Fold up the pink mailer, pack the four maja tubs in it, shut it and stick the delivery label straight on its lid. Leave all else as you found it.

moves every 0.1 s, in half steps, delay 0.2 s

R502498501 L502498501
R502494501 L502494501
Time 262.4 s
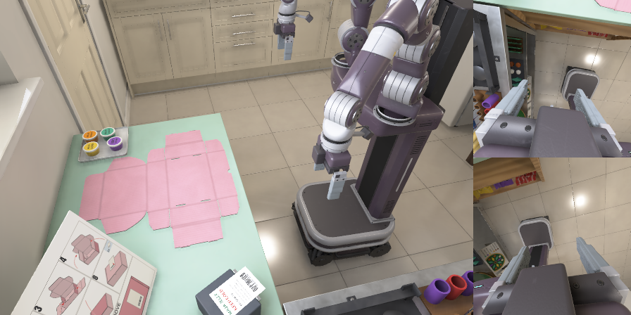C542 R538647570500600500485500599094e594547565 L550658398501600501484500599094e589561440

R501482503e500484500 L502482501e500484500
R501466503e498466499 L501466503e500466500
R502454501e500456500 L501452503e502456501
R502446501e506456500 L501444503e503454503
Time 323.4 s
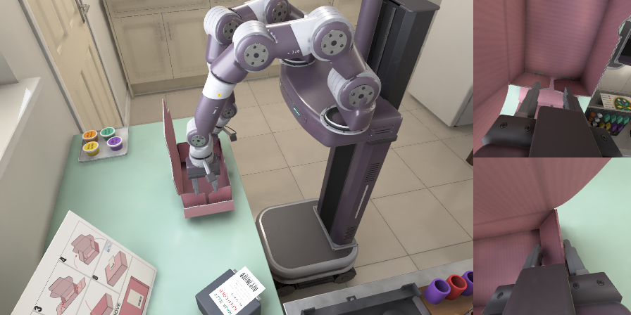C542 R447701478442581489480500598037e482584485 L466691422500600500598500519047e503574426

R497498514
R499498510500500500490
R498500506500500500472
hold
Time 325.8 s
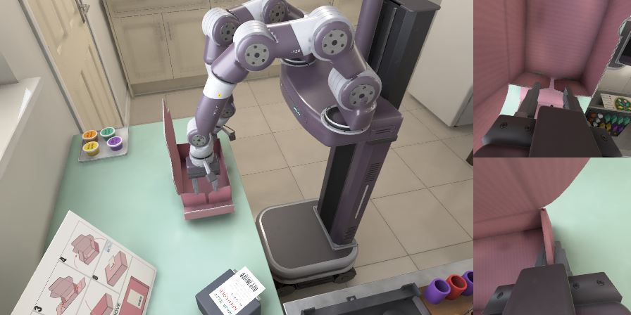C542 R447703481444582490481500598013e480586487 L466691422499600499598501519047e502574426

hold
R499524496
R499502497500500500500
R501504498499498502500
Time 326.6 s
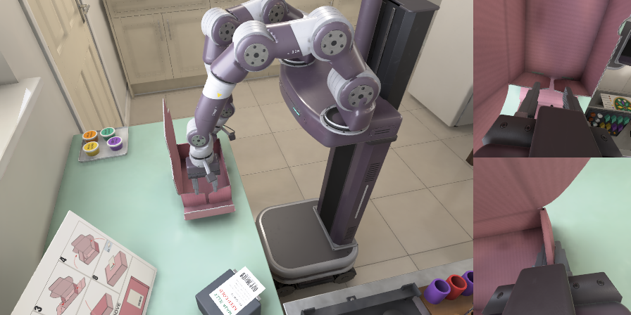C542 R447703481445583490481500598013e480586487 L466691422499600499598501519047e503574426

hold
R503496499
hold
hold
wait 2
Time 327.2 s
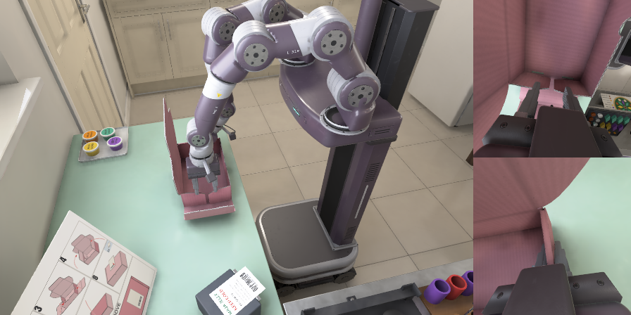C542 R447703481444583490482499598013e481585487 L466691422499600499598501519047e503574426

R501502498
R501516498
R501528498498496506507
R501530498 L506512500
hold
R501524498
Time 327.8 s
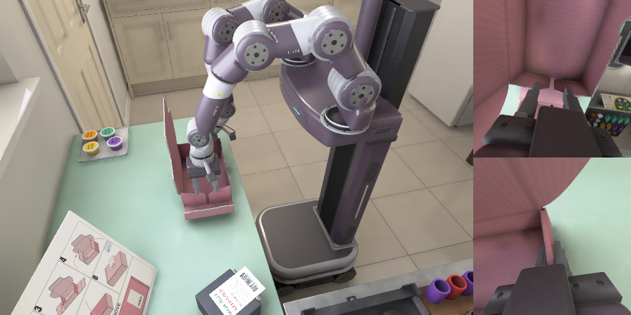C542 R447704481444582490481499598014e480586487 L466691422499600499598501519047e502574426

hold
R500524500
hold
hold
hold
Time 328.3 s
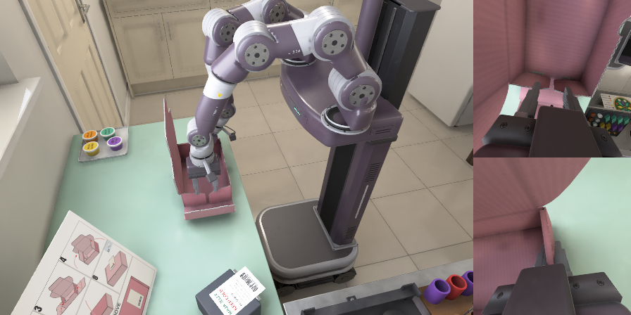C542 R447704481445583490481500598014e480586487 L466691422499600500598501519047e502574426

hold
L505466498
L506422494500496500500
L502406488501474509500
L501420484501452515500
L501438479502440518500
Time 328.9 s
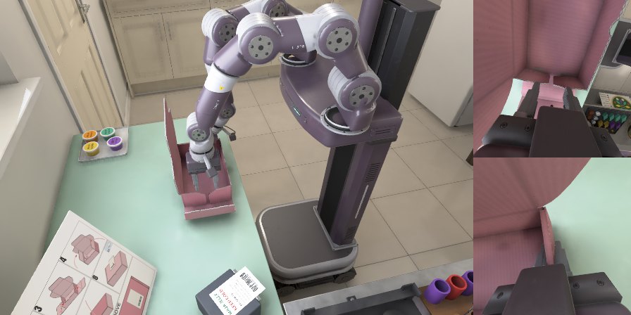C542 R447704481445583490481500598014e480586487 L467678420497600500596503527048e508564425

L501452477504436520500
L502464475506434521500
L501470473509436522500
L500478468509438522500
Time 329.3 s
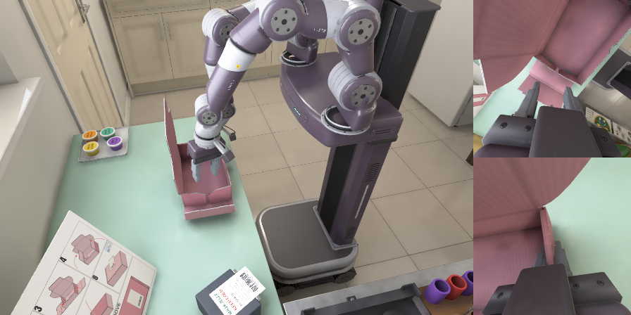C542 R447704481445583490481500598014e480586487 L468667415482598497572516568048e518554424

L501482466511438523497
R500524500 L502488465513438524500
L502492463513440524497
L503498461515440524500
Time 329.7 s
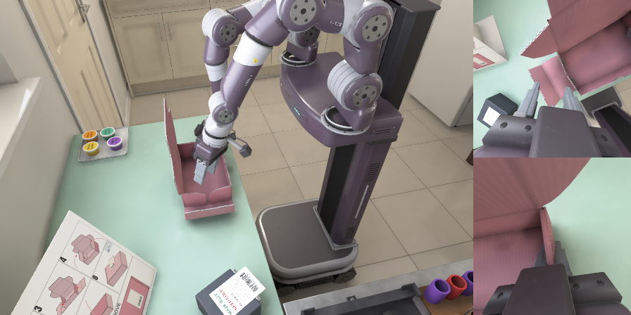C542 R447704481445583490481500598014e480586487 L468663409468595494536518592045e525551422

L502502458515442524500
L504508459519456519500
L505514461523470512495e551554492
L504520463530486504500
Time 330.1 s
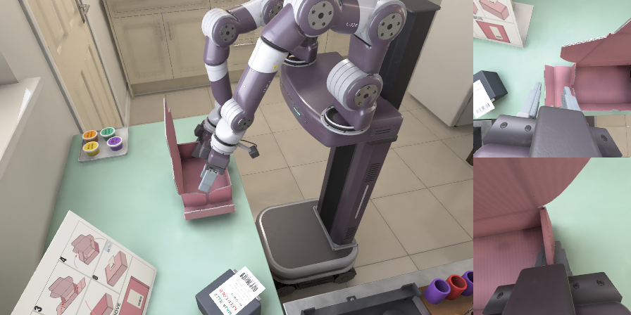C542 R447704481445583490481500598014e480586487 L469663400455589488487507599042e536559421

L500524462535500497497e488532454
R498524499 L502528465538504494500e466524438
L501534466538504494500e459528429
L498540474537506496500
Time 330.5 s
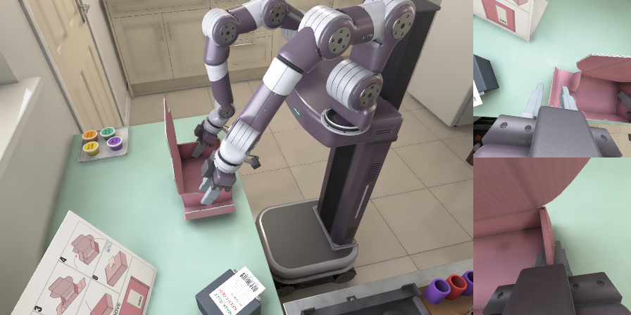C542 R448704481445583489481500598014e480586487 L470667393455589505482485597034e535566412

L498542482539506497495
L498544493538504494500
L497548501538504494500
L494556517533504496500
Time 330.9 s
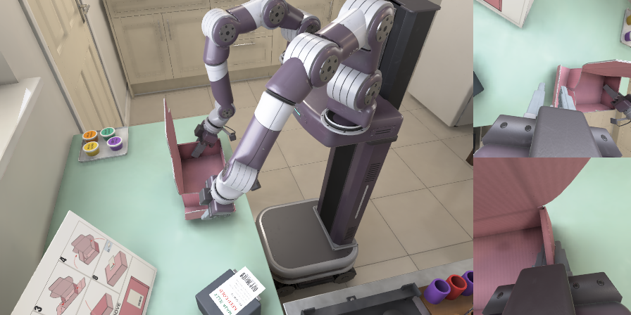C542 R448704481445583489480500598014e480586487 L470677388460584536484455588029e527577398

L492560531527502496500e468562470
L492544529515502499500e474538483
L495518513504500499500
hold
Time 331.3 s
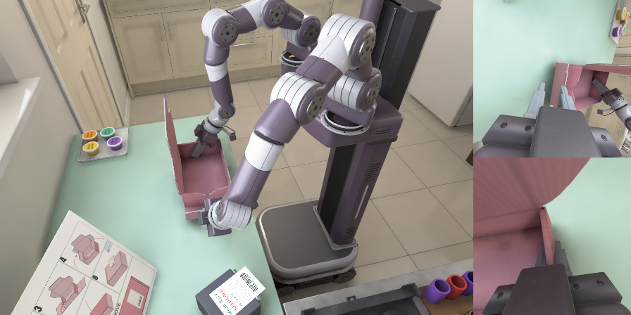C542 R448704481445583489480500598014e480586487 L468687392463576553485439577029e521590390

hold
hold
hold
L507504492
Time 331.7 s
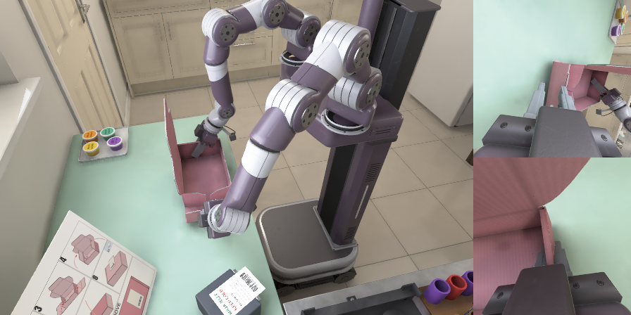C542 R448704481445583489480500598014e480586487 L468688392463576554484438577029e521590390

L513510486498500499500
Re499532496 L507518498e497502490
L498520518500500500503
L490508541506500502500
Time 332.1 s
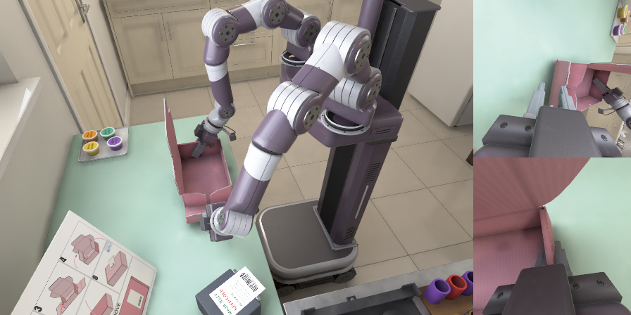C542 R448704481445583489480500598014e480586487 L470691391463576553485438577029e521590389

L485492562510500501533
L483482574508500501500
R497524501 L484484583506500502512
L482490583
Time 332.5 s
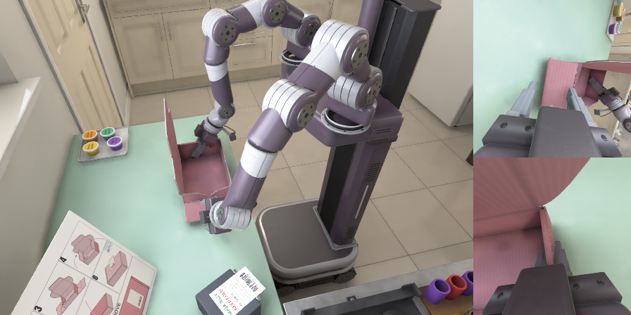C542 R448704481445583489480500598014e480586487 L467689405462573557485434574074e519589393

L483500579500500500493
L483506579
L484506573498502499490
L489508545487502495500
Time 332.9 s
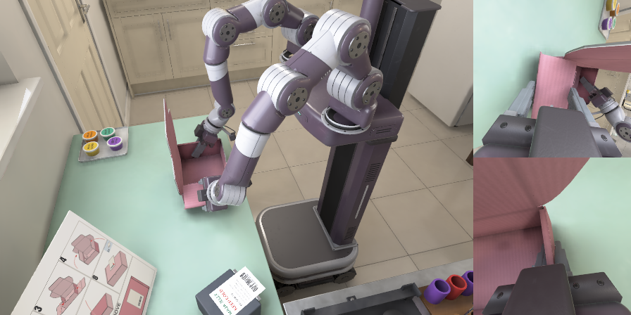C542 R448704481446583489480500598014e480586487 L464689421461573557485434574058e516587404

L495512520474502491496
L496512507467502491500
R497524501 L496512505463502490496
L497514503463500490500
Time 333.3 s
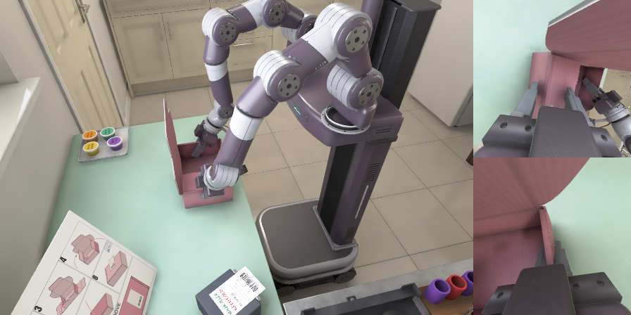C542 R448704481446583489480500598014e480586487 L463691426466583545483448584054e515583412

L497516503463500490497
L497518501463500490500
L497518501463500490497
L497516501465500490500
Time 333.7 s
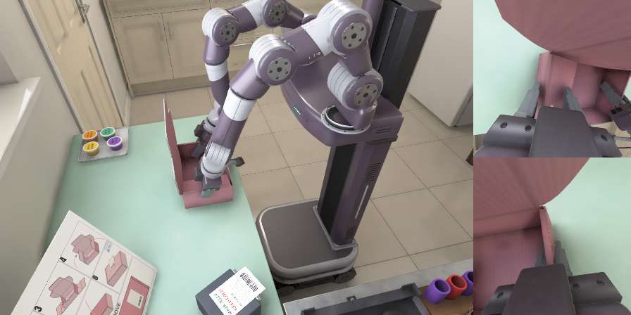C542 R448704481446583489480500598014e480586487 L463693426473594521480473594047e511578420

L497518503469500492500
L496516501477500499500
L494514500489500509497
L491512501496500518508
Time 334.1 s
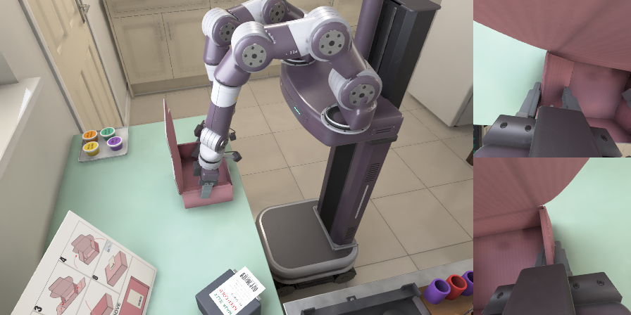C542 R448704481446583489480500598014e480586487 L463696425476597498480497598043e500575428

L490514503500498523500
L489516501500498525500
L493512502500498517500
hold
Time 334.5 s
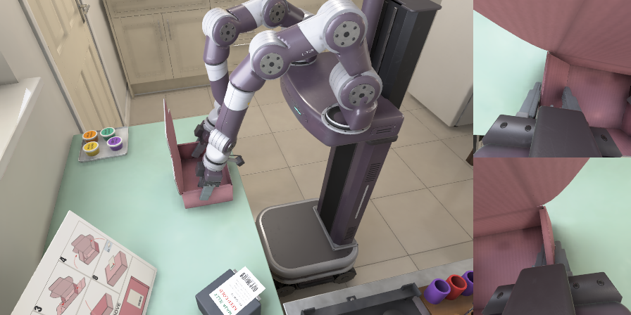C542 R448704481446583489480500598014e480586487 L461699425461592497480495598044e516584429

R497524501 L497506503501500503500
Le502506501
Le497502501
Le496500501
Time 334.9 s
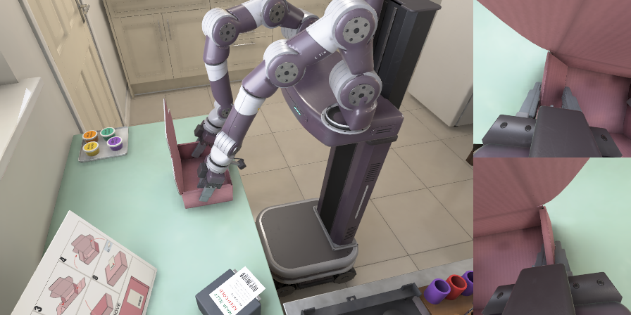C542 R448704481446583489480500598014e480586487 L461699425459591497480495598044e520587429

Le496500501
Le496500501
Le500504500
L496508501501500511500
L491514501499498523500e429486499
L489516502492500529500
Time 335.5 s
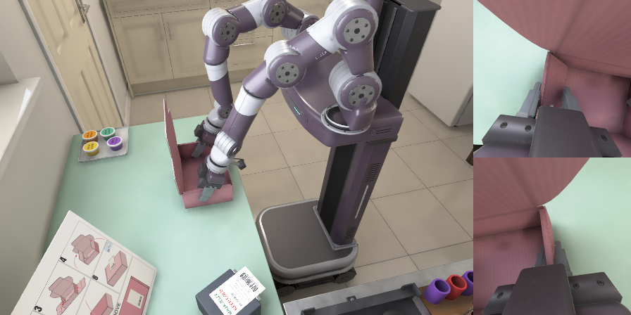C542 R448704481446584489480500598014e480586488 L461699425457590495480495598044e521587430

L484518516490504528503
L496516505488500515500
R497526501 L498506499
R497524501 L503504492500500500497
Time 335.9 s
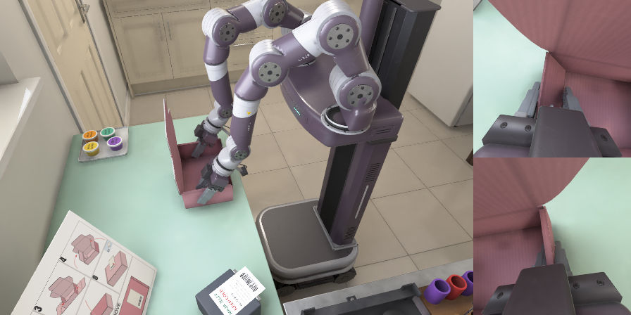C542 R448704481446583489480500598014e480586487 L459701425443581488480500598048e511588432

L503504484500500500490
L505504480500500500490
R497524501 L503504480499500502461
hold
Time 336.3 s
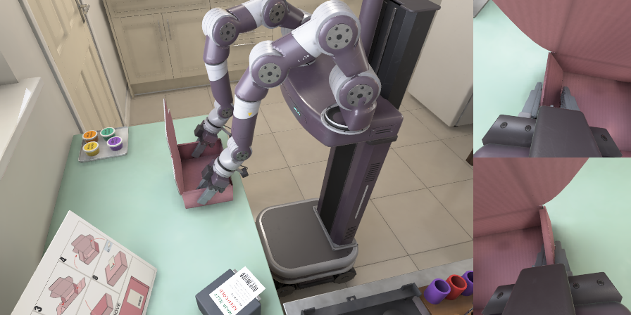C542 R448704481446583489480500598014e480586487 L460701423443581489480500598037e511588430

L501504498
hold
hold
hold
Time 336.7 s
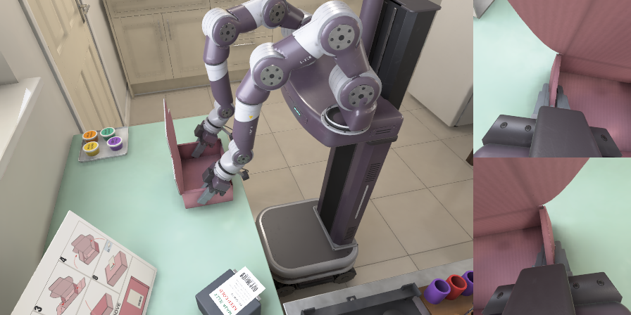C542 R448704481446583489480500598014e480586487 L460701421442581488480499598014e512588429

hold
L499508502
L499524502
L499536502499500497506
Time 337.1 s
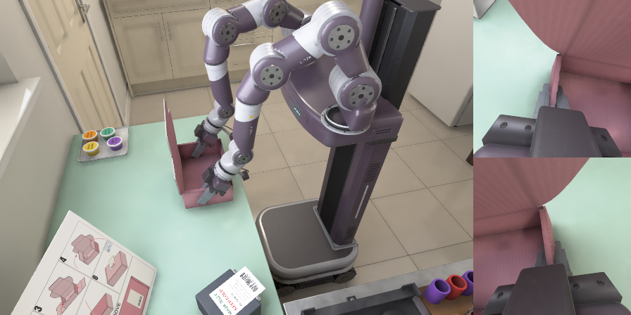C542 R448704481446583489480500598014e480586487 L460701421442580488480500598013e512588429

hold
R497526501
R497528501 L499528504
hold
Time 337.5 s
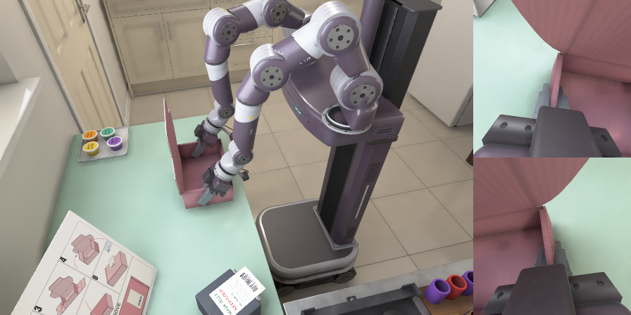C542 R448704481446583489480500598014e480586487 L460703421443581487479500598013e511589429

R497526501
L499528504
L499530504
hold
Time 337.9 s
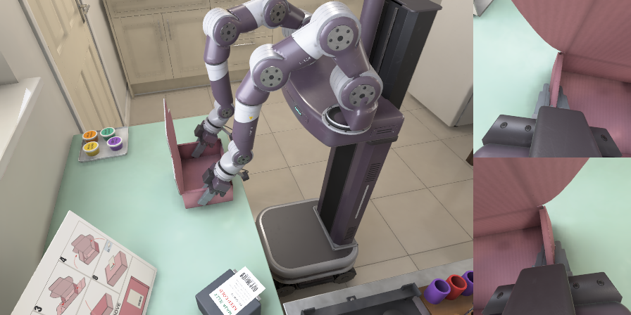C542 R448704481446583489480500598014e480586488 L460703421443581487479500598013e511589429

hold
hold
hold
L497528503
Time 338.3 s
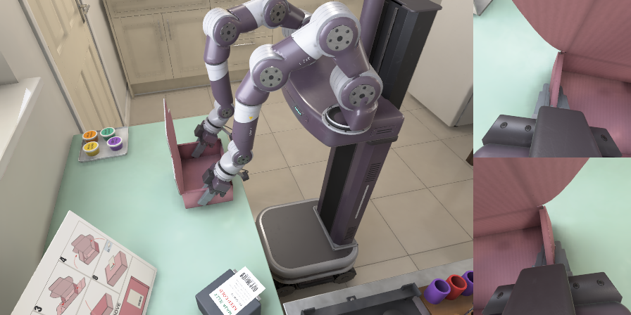C542 R448704481446583489480500598014e480586488 L460703421443581487479500598013e511589429

L496502501500500500500
L497506501
L499512502499502502500
R497524501 L501508503499504504500
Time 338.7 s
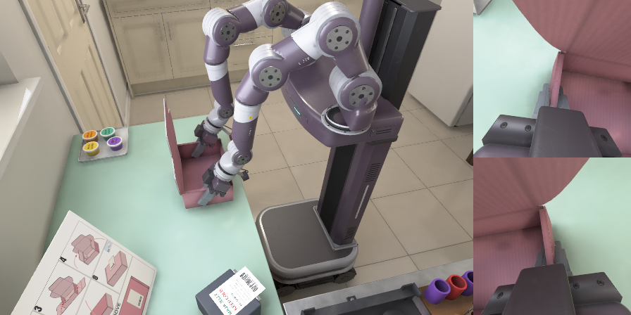C542 R448704481446584489480500598014e480586487 L460703421444582488479500598013e511589429

L504502501499502504490
L504500501
hold
L501500503499504504500
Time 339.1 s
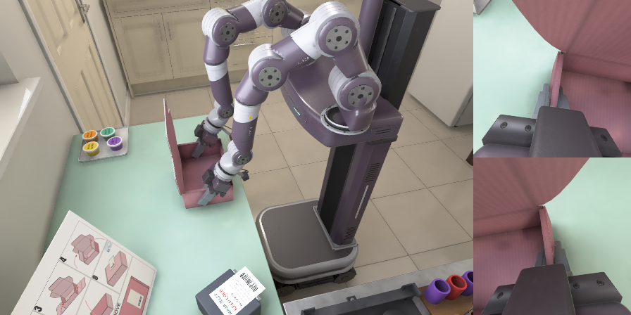C542 R448704481446584489479500598014e480586487 L461703421444582487478500598013e511589429

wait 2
L499504502
L499518502
L499532502499504504507
L499536502
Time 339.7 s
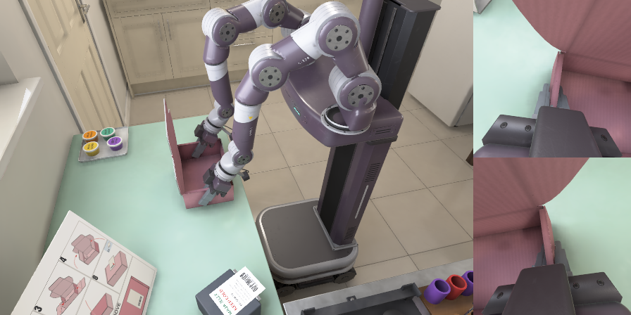C542 R448704481446584489479500598014e480586487 L461703421444582487478500598013e511589429

R497526501 L499534502
R497528501 L500530500
hold
hold
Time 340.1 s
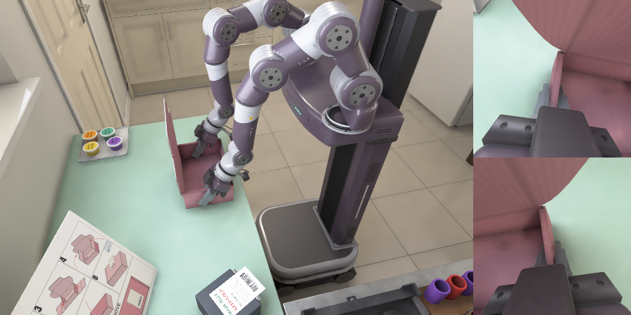C542 R448704481446584489479500598014e480586487 L461703421444582487479500598014e511589429

hold
hold
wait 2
R497528501499502510510 L500530500499502504510
R497528501499502510508 L500530500499502504508
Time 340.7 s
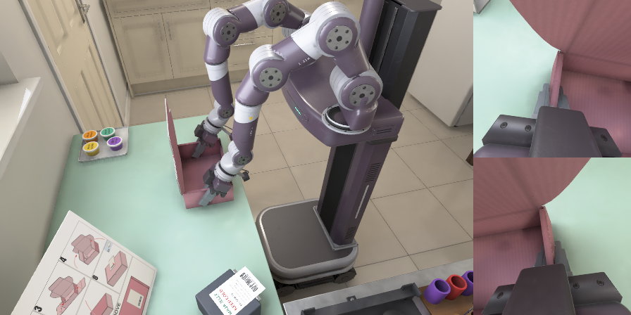C542 R448704481446584489479500598014e480586487 L461703421444582487479501598014e511589429

hold
hold
R495522502 L498524499
R497504503 L498512499497500508500
